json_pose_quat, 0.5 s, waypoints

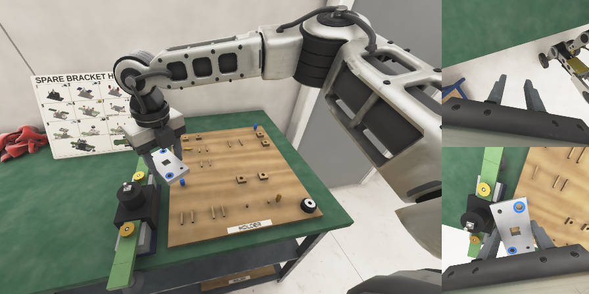R 439 -4 962, 0 0 -100, 41 -91 0, 58. L 291 435 979, -1 0 -100, -62 -79 0, 36. Base. Head -20 40. Camera 120 -29 1258, 72 -26 -65, -34 -94 0
{"right": {"position": [0.439, -0.004, 0.962], "rotation": [0.000, -0.978, -0.211, 0.001], "gripper": 0.058}, "left": {"position": [0.291, 0.435, 0.979], "rotation": [0.001, 0.945, -0.326, -0.004], "gripper": 0.036}, "base": [0.000, 0.000, 0.000], "head": [-0.350, 0.701]}

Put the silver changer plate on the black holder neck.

{"right": {"position": [0.418, 0.088, 0.974], "rotation": [0.002, -0.998, 0.067, 0.001], "gripper": 0.047}}
